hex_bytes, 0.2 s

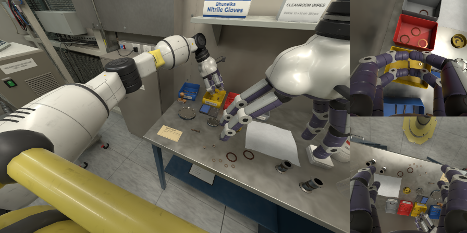R 261 274 220, 0 100 0, -97 0 23, 202, tips 29 -117 235, 29 116 235, -29 116 235, -29 -116 235. L 303 456 759, 53 83 -19, -28 -4 -96, 0, tips 29 12 210, 29 -11 210, -29 -13 210, -29 13 211. Camera 538, 0 68 73, 100 0 0

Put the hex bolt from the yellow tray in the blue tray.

8007FF80080080080100080080080080080080080080080080080080070778E6A58A98A7772FFF800800800800800800800800800800800800
